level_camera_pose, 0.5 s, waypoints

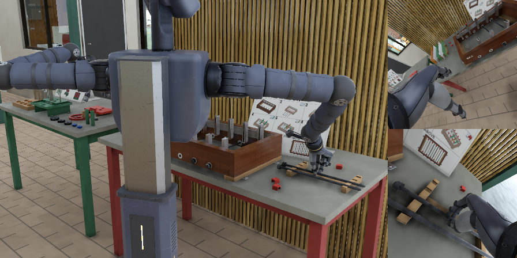R 500 651 1564, 0 100 0, 69 0 73, 5, tips 15 37 124, 24 57 125, 6 57 125, -9 40 59, -21 40 53. L -416 350 1695, 0 100 0, -56 0 -83, 96, tips 15 12 123, 21 -106 124, 4 -106 125, -13 -107 122, -28 -104 102. Base. Camera 683, 0 28 96, 100 1 0
R625663641500600500569500573005t500500500i500500500m500500500r500500500l500500500 L396588674500600500444500417096t500500500i500500500m500500500r500500500l500500500 B500500500

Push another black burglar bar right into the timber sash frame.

R621636642500600500567499575000t502515495i499493498m500495498r499501498l500500499
